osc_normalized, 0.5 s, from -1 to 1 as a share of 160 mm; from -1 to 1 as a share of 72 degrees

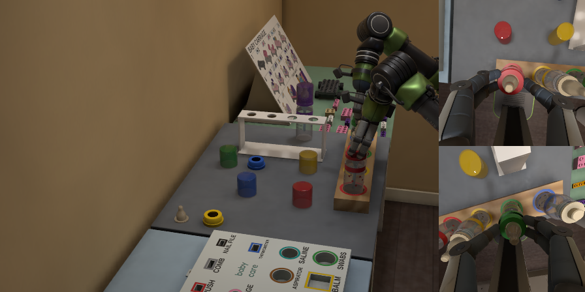R 389 -139 148, 1 -1 -100, -16 -99 1, 35, tips 0 -26 144, 12 26 147, -12 26 146. L 380 55 152, 31 5 -95, 2 -100 -4, 34, tips 0 25 145, 12 -26 146, -12 -27 146. Base. Camera 285 1402 831, 28 -85 -45, -96 -29 -5

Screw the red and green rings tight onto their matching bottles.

[0.003, -0.005, -0.006, 0.004, 0.004, -0.616, 0.68, 0.000, 0.000, 0.000, 0.000, 0.000, 0.000, 0.000, 0.000, 0.000, 0.008, -0.012, -0.026, -0.006, 0.001, 0.518, 0.68, 0.000, 0.000, 0.000, 0.000, 0.000, 0.000, 0.000, 0.000, 0.000, 0.000, 0.000, 0.000]
